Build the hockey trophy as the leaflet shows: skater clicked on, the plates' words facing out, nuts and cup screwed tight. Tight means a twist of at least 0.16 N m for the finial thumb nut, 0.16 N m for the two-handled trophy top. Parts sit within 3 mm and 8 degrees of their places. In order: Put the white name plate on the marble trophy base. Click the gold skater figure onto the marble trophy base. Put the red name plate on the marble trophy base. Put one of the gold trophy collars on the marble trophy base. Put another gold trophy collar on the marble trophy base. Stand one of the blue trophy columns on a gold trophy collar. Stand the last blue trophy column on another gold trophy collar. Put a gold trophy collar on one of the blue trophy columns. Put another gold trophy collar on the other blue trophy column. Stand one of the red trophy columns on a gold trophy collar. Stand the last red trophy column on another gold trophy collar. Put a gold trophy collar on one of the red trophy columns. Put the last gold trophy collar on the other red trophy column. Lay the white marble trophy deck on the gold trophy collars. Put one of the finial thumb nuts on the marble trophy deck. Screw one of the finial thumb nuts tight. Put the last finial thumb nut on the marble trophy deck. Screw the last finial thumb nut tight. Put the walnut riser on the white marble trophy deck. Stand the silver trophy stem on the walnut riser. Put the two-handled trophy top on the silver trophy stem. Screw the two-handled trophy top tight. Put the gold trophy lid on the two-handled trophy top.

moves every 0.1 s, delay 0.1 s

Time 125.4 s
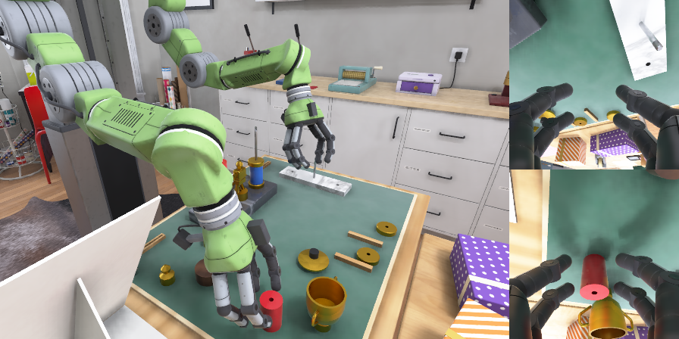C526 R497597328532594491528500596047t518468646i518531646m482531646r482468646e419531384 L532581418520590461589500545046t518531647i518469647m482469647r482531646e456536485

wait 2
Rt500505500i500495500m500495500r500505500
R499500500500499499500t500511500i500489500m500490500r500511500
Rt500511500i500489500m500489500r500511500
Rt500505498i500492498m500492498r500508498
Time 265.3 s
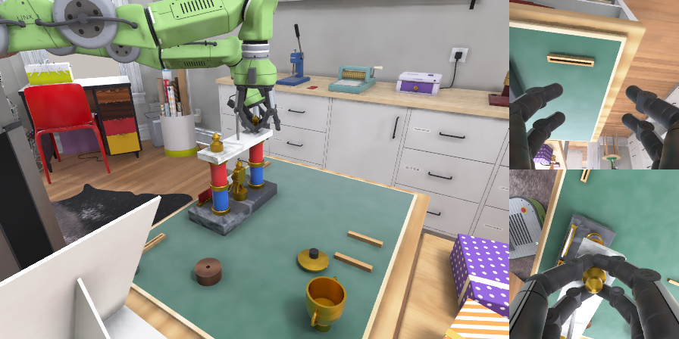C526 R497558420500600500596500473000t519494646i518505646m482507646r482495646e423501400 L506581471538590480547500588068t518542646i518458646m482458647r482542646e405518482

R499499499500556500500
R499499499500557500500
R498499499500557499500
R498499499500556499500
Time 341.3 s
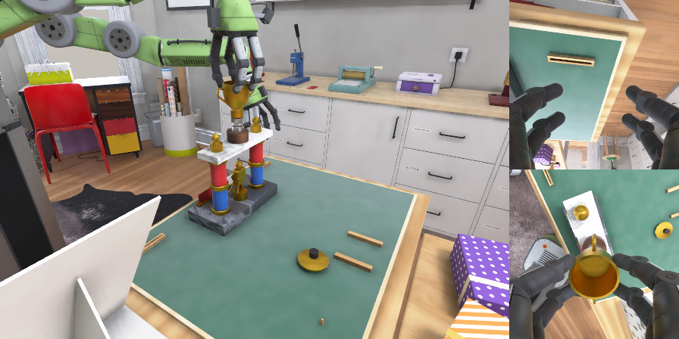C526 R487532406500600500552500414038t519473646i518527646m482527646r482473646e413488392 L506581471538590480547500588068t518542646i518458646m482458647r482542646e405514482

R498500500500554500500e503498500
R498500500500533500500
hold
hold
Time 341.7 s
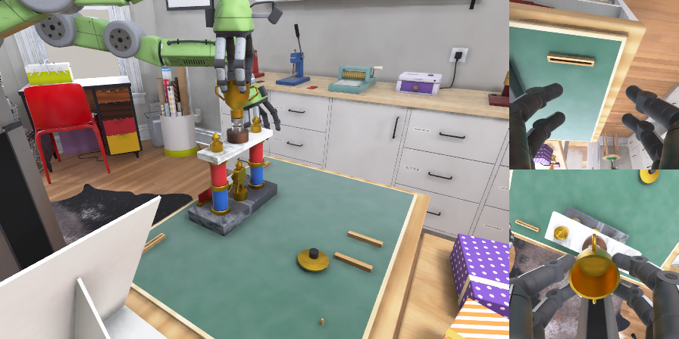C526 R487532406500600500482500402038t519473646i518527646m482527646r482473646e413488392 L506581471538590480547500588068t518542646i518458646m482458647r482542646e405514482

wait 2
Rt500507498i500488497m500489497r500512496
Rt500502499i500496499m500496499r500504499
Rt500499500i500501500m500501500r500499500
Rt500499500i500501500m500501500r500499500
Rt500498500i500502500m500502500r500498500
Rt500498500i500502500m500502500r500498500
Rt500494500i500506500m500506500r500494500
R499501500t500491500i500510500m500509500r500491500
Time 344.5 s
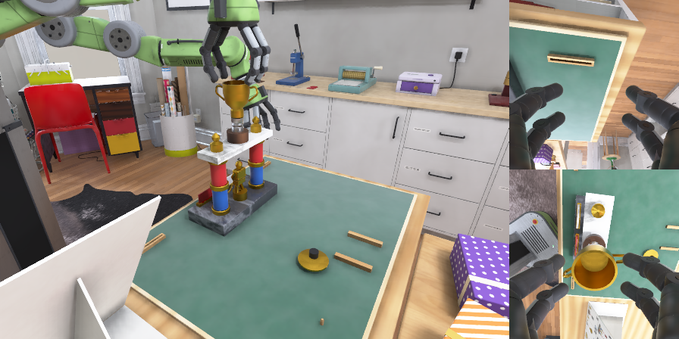C526 R487528406500600500593500464062t519461646i518539646m482539646r482461646e415489392 L506581471538590480547500588068t518542646i518458646m482458647r482542646e405514482

R498501500500443500500e503500501
R498501499500443500500e501496500 Le502498500
R499501499500443500500e502496500
R499501499500443500500e503499500
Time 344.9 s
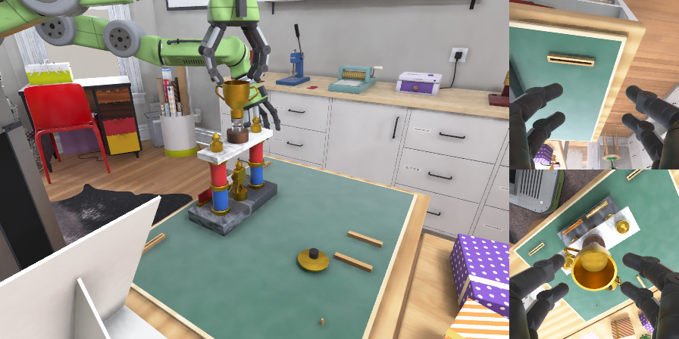C526 R487528406500600500588500548062t519461646i518539646m482539646r482461646e415489392 L506581471538590480547500588068t518542646i518458646m482458647r482542646e405514482

R499500500500443500500e503499500
R498500500500443500500e503499500
R498500500500443500500e503499500
R498500500500443500500e503498500
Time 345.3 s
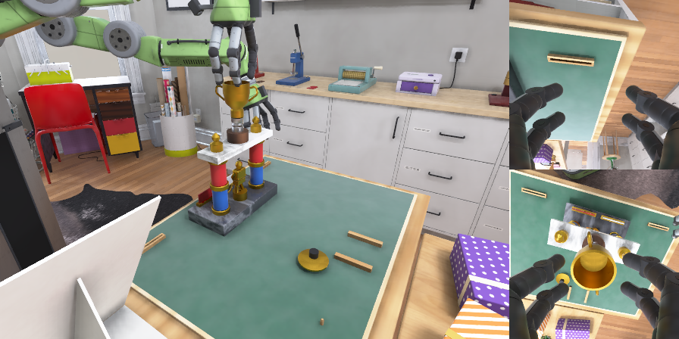C526 R487528406500600500521500598062t519461646i518539646m482539646r482461646e415489392 L506581471538590480547500588068t518542646i518458646m482458647r482542646e405514482

R499500500500443500500e503498500
R499501499500443500500e503499500
R498501499500443500500e502499500
R498500500500443499500e502499500
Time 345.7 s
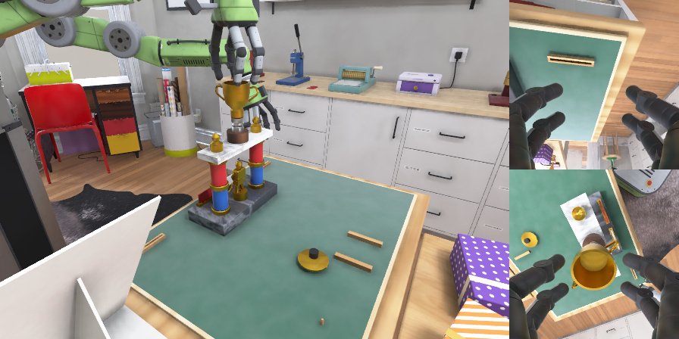C526 R487528406500600500439500579062t519461646i518539646m482539646r482461646e415490392 L506581471538590480547500588068t518542646i518458646m482458647r482542646e405514482

R498500500500443499500e502499500
R498501500500443500500e503498500
R499501499500443500500e503497500
R499500499500443499500e503498500
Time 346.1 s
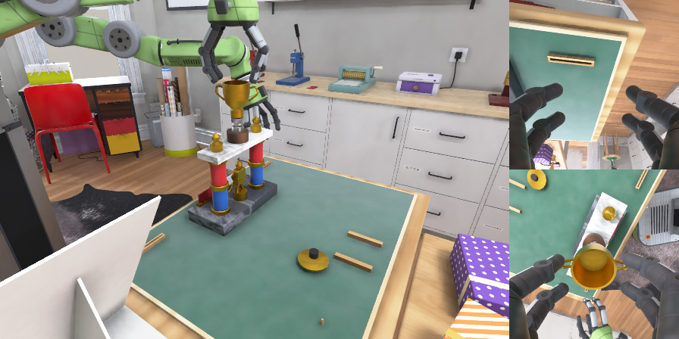C526 R487528406500600500400500505062t519461646i518539646m482539646r482461646e415489392 L506581471538590480547500588068t518542646i518458646m482458647r482542646e405514482

R498500500500443499500
R498500500500443500500e504502501
R499501500500447500500
R499500500500467500500
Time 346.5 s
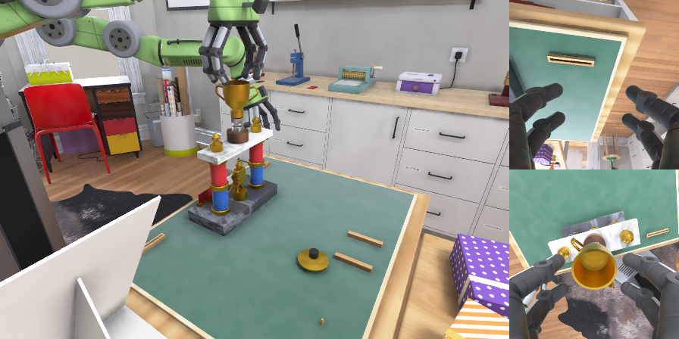C526 R487527406500600500431500428062t519461646i518539646m482539646r482461646e415490392 L506581471538590480547500588068t518542646i518458646m482458647r482542646e405514482

R498501499500489500500
hold
hold
R499506500t500503500i500497500m500497500r500503500
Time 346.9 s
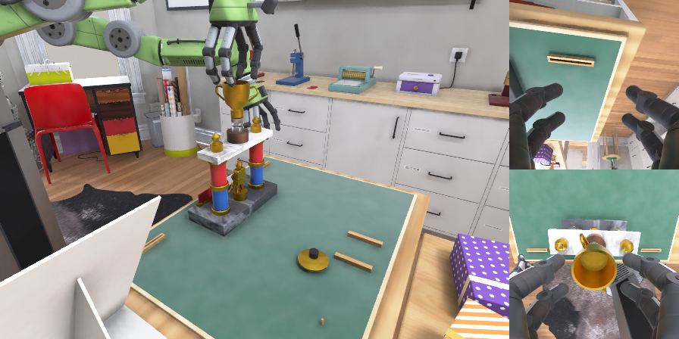C526 R487527406500600500446500416062t519461646i518539646m482539646r482461646e416491392 L506581471538590480547500588068t518542646i518458646m482458647r482542646e405514482

R499512500t500508500i500492500m500492500r500508500
R498511500t500512500i500488500m500488500r500512500
R499506500t500502500i500496500m500496500r500504500
Rt500509498i500485497m500485497r500515497
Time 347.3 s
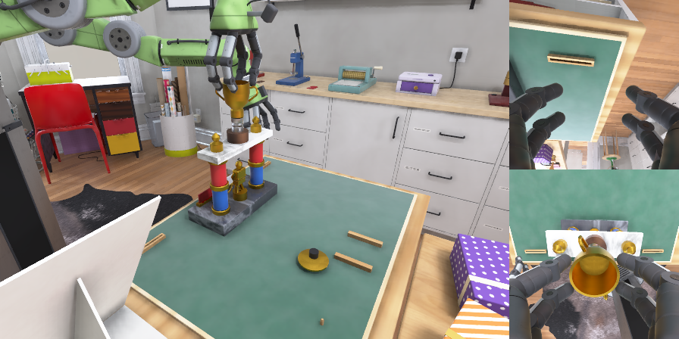C526 R487531406500600500446500416045t519470646i518531646m482531646r482470647e415494392 L506581471538590480547500588068t518542646i518458646m482458647r482542646e405514482

R498501500500503500500t500503500i500497500m500500501r500503500
R498500500500514499500t500505500i500492499m500492499r500508499
R499500500500528499500t500512497i500480494m500480494r500521494
R498500500500542500500t500520493i500469488m500468488r500531488
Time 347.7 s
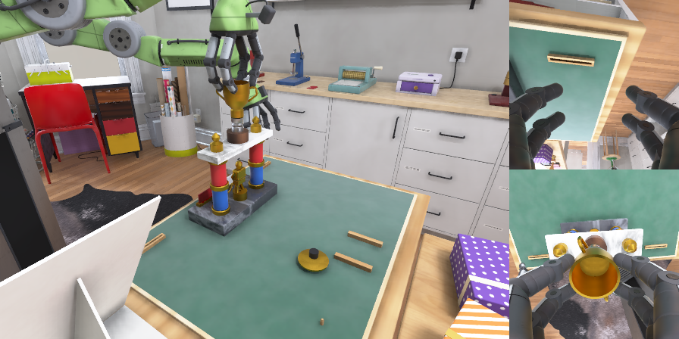C526 R487531406500600500434500425040t519472646i518528646m482529646r482473646e415494392 L506581471538590480547500588068t518542646i518458646m482458647r482542646e405514482

R498500500500552500500t499517494i500472490m500473490r500527490
R499500500500556500500t499514495i500477492m500477492r500523491
R499500500500557500500t499512497i500480494m500480494r500521493e500489500 Le502500500
R498500500500557500500t499511497i500482494m500482494r500519494e503497500
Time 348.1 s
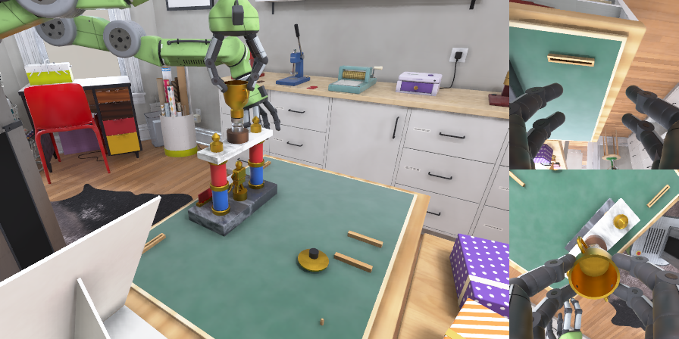C526 R487532406500600500400500493038t519473646i518527646m482527646r482473646e414490392 L506581471538590480547500588068t518542646i518458646m482458647r482542646e405514482

R498500500500558500500t500510497i500483495m500483495r500518494e503500500
R499500500500557500500i500484495m500484495r500517495
R499500500500557500500t500510497e501494500
R498500500500557500500e502499500
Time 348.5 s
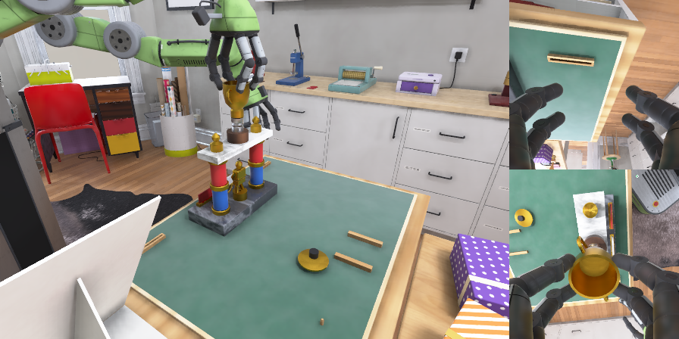C526 R487532406500600500431500572038t519473646i518527646m482527646r482473646e413488392 L506581471538590480547500588068t518542646i518458646m482458647r482542646e405515482

R498500500500557500500e502500500
R499500500500557500500m500485495e503499500
R498500500500557500500e502498500
R498500500500557500500e502498500
